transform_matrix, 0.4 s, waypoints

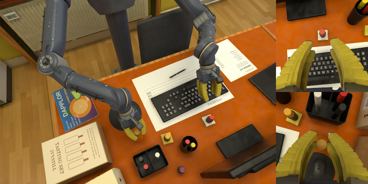R 804 -112 912, 48 12 -87, 26 -97 1, 26. L 756 286 962, 59 4 -81, 7 -100 0, 42. Camera 1003 -117 1754, -45 8 -89, 31 95 -7
right matrix: 0.836 0.260 0.484 0.804 0.228 -0.966 0.124 -0.112 0.500 0.007 -0.866 0.912; gripper: 0.026
left matrix: 0.806 0.068 0.588 0.756 0.055 -0.998 0.040 0.286 0.589 0.000 -0.808 0.962; gripper: 0.042

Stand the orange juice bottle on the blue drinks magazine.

right matrix: 0.836 0.259 0.483 0.804 0.227 -0.966 0.125 -0.112 0.499 0.005 -0.867 0.919; gripper: 0.017
left matrix: 0.806 0.069 0.588 0.756 0.055 -0.998 0.041 0.286 0.590 -0.001 -0.808 0.962; gripper: 0.041
